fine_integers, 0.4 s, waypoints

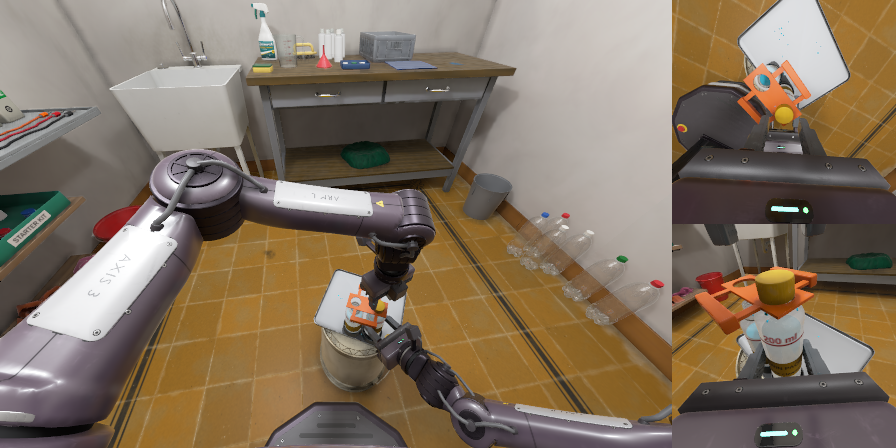R 406 -112 502, 79 48 -39, 52 -86 0, 50. L 406 -112 630, 0 0 -100, 50 -86 0, 42. Base. Camera 136 -2 1149, 72 0 -69, 0 -100 0
40552,-11191,50221,-23127,-6468,-15268,4953,40561,-11177,62959,30311,8210,22,4159,0,0,0

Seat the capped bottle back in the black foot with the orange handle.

40574,-11196,49106,-23209,-6275,-15419,4615,40554,-11175,62968,30309,8209,23,4159,0,-4,1
